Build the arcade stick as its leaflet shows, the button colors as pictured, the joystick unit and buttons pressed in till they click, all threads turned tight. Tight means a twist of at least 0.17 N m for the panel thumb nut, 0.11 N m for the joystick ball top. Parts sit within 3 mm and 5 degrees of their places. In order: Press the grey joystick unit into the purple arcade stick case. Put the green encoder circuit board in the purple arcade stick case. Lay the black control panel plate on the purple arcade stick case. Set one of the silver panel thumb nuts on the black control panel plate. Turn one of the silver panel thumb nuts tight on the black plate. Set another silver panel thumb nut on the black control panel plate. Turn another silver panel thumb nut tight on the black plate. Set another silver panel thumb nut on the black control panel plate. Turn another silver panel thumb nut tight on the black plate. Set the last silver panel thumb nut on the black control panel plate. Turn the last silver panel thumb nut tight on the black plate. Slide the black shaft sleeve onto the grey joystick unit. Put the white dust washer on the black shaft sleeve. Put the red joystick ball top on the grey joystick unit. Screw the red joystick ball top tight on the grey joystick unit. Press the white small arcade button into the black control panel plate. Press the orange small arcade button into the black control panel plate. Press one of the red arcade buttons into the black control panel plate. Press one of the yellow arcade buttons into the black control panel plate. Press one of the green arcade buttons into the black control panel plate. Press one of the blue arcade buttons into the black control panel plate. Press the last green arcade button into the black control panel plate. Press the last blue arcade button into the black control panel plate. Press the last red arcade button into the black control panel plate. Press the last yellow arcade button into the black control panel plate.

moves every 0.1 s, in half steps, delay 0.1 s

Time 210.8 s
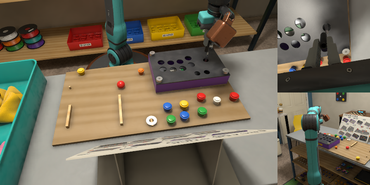C548 R561613410500600500599500512014

hold
hold
hold
R498508496
R498514496
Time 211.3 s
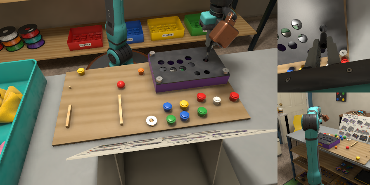C548 R562613410500600500599500512014

R498518496
R500520497
R500520497
R499518499
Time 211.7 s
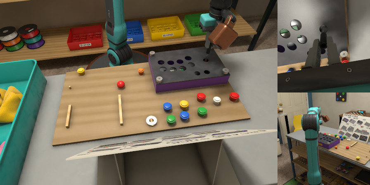C548 R562616410500600500599500512014

R497514497
hold
hold
R500502497
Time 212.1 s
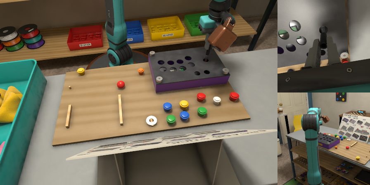C548 R562617410501600500599499512014

R500498497
R499496499
hold
R497500497
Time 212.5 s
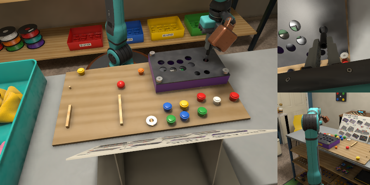C548 R562617410500600500599500512014

R498506496
R500510497
R500510497
hold
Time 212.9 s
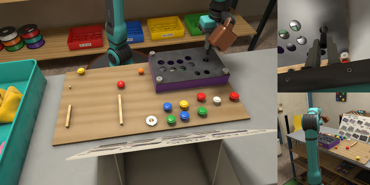C548 R562617410500600500599500512014

hold
R500502497
R500498497
R499496499
hold
R499500499
R500506497
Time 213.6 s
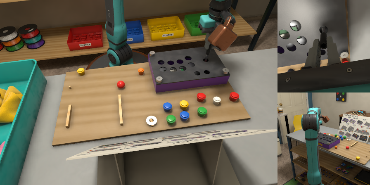C548 R562616410500600500599500512014

R500510497
R500510497
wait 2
R498502496
R498496496
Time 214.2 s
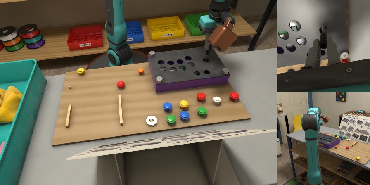C548 R562617410500600500599500512014

hold
hold
R499502499
R499506499
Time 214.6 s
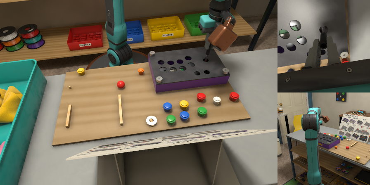C548 R562617410500600500599500512014

R499508499
R499510499
hold
hold
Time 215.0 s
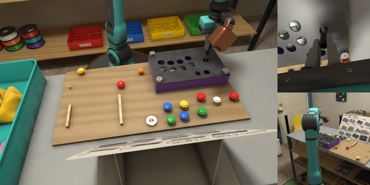C548 R562618410500600500599500512014

hold
hold
R498510496500500500509
R498520496
R500528497
